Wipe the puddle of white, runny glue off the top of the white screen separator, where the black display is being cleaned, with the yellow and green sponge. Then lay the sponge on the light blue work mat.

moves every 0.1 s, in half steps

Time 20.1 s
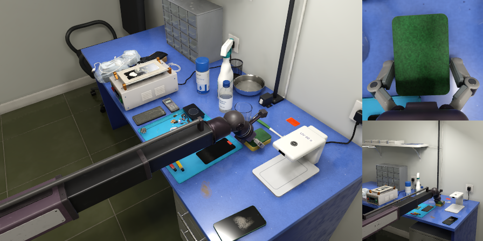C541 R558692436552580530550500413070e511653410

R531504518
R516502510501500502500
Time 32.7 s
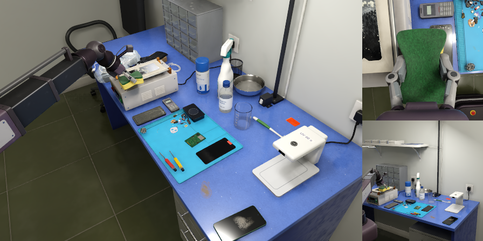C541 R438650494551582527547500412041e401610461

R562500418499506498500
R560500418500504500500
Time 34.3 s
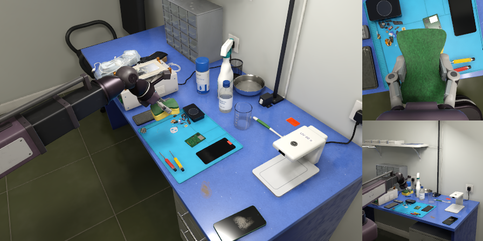C541 R475650443554581522538500408041e432610414

hold
R500506500e500508500
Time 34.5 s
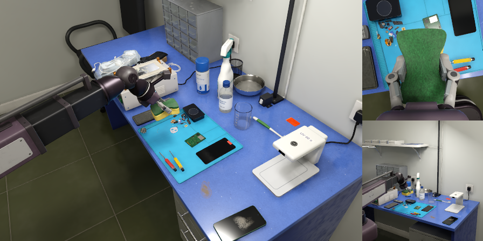C541 R475650442554581522538500408041e432610414

R500518500e501518502
R500532500e501532502
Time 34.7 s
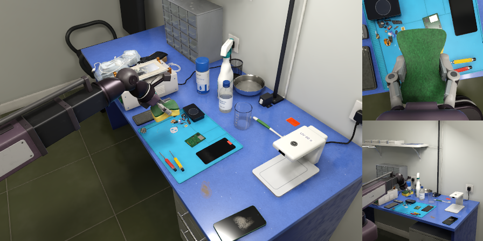C541 R475652442554581522538500408041e432612414

R500542500e501540502
R500552500e503544503
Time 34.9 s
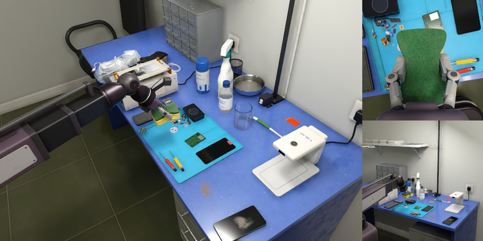C541 R475657442554581522538500408041e432616414

R500558500e506544505
R500556500e505544503
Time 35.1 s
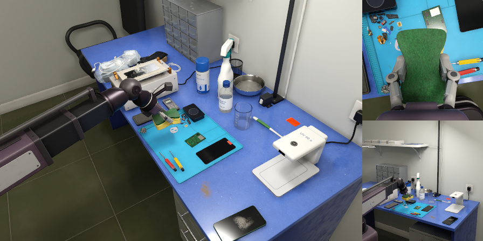C541 R475663443552582522538500408041e432621415

R500556500e503544503
R500552500e501544502
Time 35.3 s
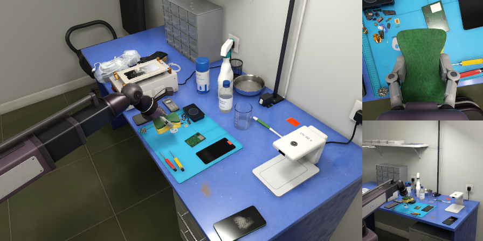C541 R475668443552583522538500408041e432626415

R502554499e501544502
R500552500e501544502
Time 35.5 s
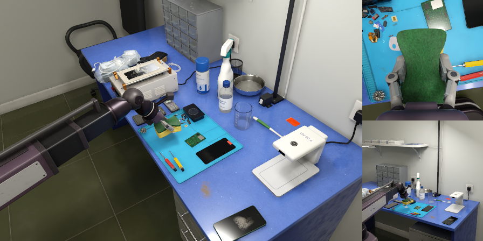C541 R475673442552582522538500408041e432631415

R500552500e501544502
R500554500e501544502
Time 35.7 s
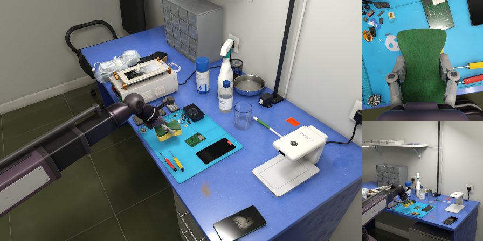C541 R475678443552582522538500408041e432636415

R500554500e501544502
R500552500e501544502
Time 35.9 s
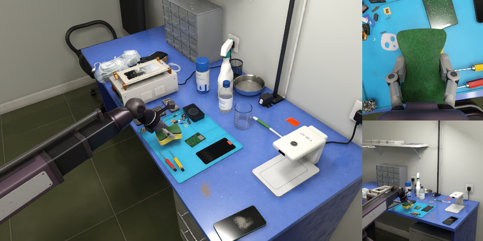C541 R475683443552582522538500408041e432641415

R500548500e498544501
R500540500e496544499
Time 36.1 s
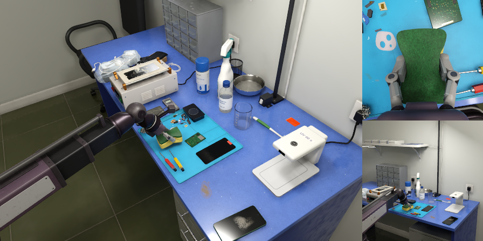C541 R475687443553582522538500408041e432646415

R500528500e496530499
hold
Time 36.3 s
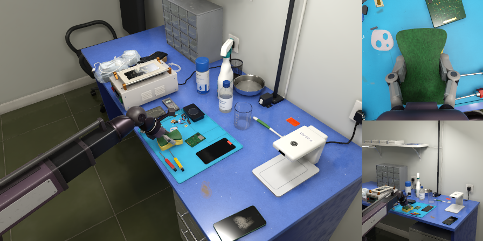C541 R475690443554581522538500408042e432650414

hold
hold
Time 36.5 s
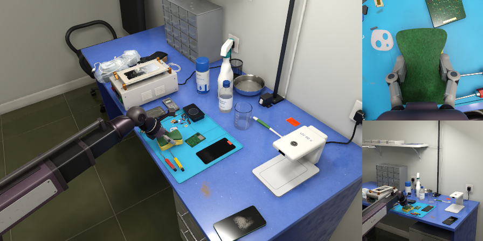C541 R475690443554581522538500408042e432650414

hold
R500500500500502500528
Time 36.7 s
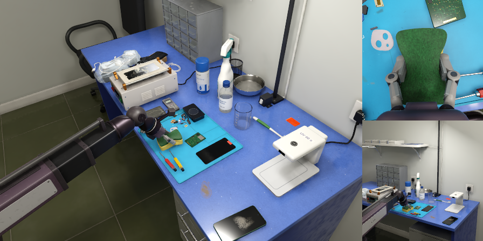C541 R475690443554581522538500408042e432650414

hold
hold
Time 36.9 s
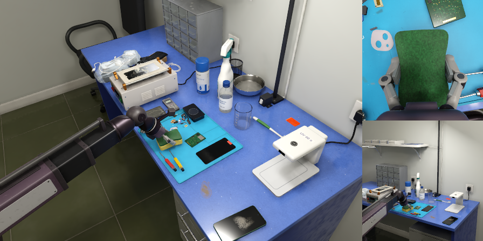C541 R475690443554581522537500407058e432650414

hold
hold
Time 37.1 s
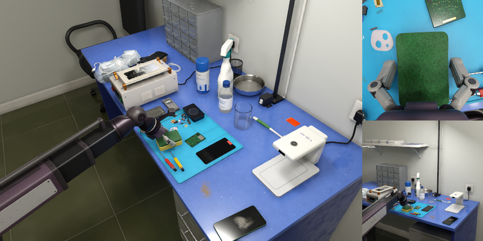C541 R475690443554581522537500407070e432650414

hold
hold
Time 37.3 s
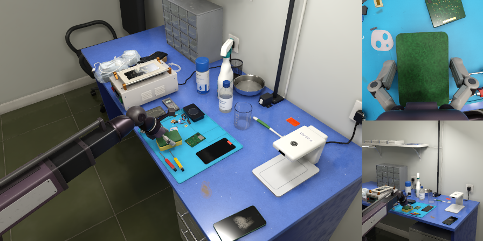C541 R475690443554581522537500407070e432650415

hold
R500496500
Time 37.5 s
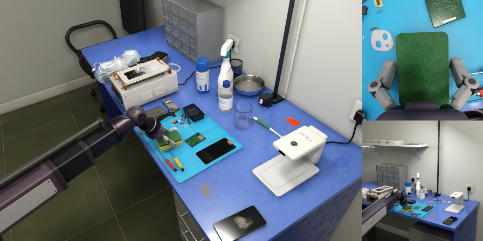C541 R475690443554581522537500407070e432650415

R500484500e500484500
R500468500e500468500
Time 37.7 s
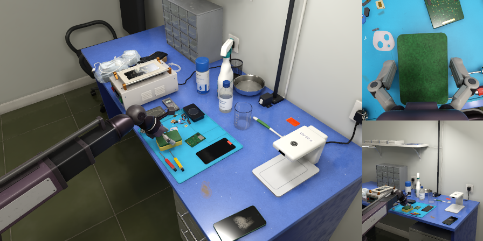C541 R475687443554581522537500407070e432649414

R500452500e497458499
R500444500e495456497
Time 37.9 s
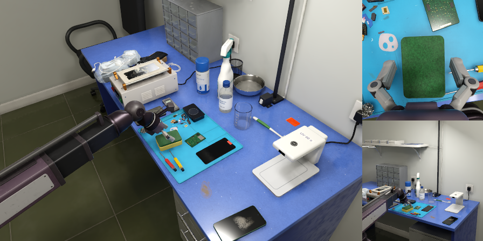C541 R475682443555581522537500407070e431644414

R500444500e497456497
R500446500e497456499
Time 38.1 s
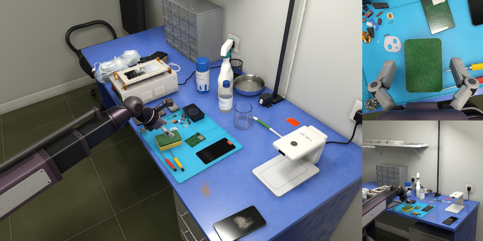C541 R475677442555580522537500407070e431639414

R500448500e500456500
R500456500e504456501
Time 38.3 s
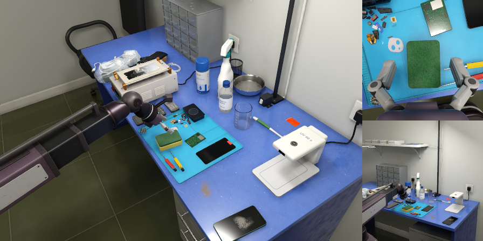C541 R475672442555581522537500407070e431634414

R500472500e505468503
hold
